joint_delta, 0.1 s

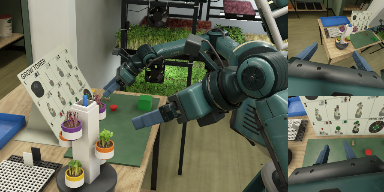R joints 91 85 -97 108 -115 44 33, 522 -436 165, 70 1 -71, 1 -100 0, 44. L joints 58 74 -4 122 -73 85 9, 384 271 439, 63 -54 -56, -66 -75 0, 110. Torso joints 394. Base. Camera 447 863 737, -5 -91 -41, -100 3 4

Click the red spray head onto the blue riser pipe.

R466554490493460448524500 L500500499500500500500500
